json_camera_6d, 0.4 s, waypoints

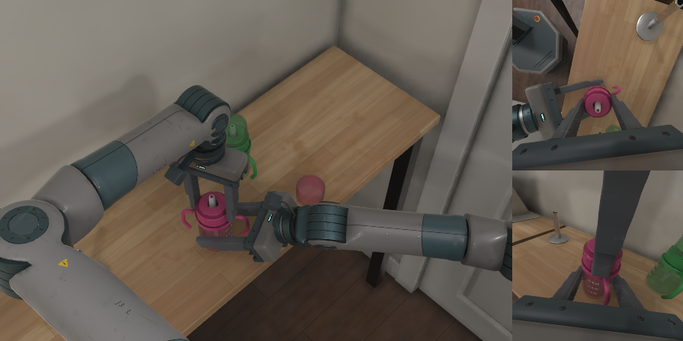R -86 109 1304, -81 5 58, 35 -75 56, 64. L -79 68 1246, 2 61 80, -92 -30 25, 63. Base. Camera 1141, -2 -61 -80
{"right": {"position": [-0.086, 0.109, 1.304], "rotation": [-0.468, -0.661, -0.587, 0.355, -0.749, 0.560], "gripper": 0.064}, "left": {"position": [-0.079, 0.068, 1.246], "rotation": [-0.389, 0.738, -0.552, -0.921, -0.299, 0.250], "gripper": 0.063}, "base": [0.000, 0.000, 0.000]}

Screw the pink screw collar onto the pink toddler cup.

{"right": {"position": [-0.086, 0.109, 1.305], "rotation": [-0.469, -0.662, -0.584, 0.353, -0.747, 0.563], "gripper": 0.049}, "left": {"position": [-0.079, 0.068, 1.247], "rotation": [-0.394, 0.735, -0.552, -0.919, -0.302, 0.254], "gripper": 0.077}, "base": [0.000, 0.000, 0.000]}
